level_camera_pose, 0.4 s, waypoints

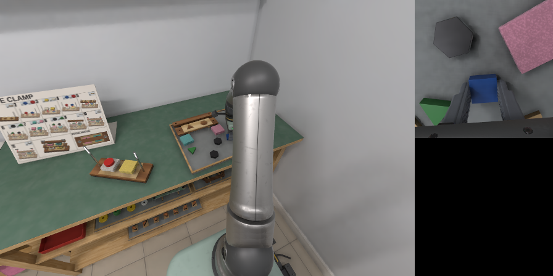R 120 608 610, 0 100 0, -5 0 100, 33. Base. Camera 1393, 0 72 70, 100 0 0
R530652402500600500495500600033 B500500500

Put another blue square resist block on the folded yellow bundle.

R530646402500600500495500600024
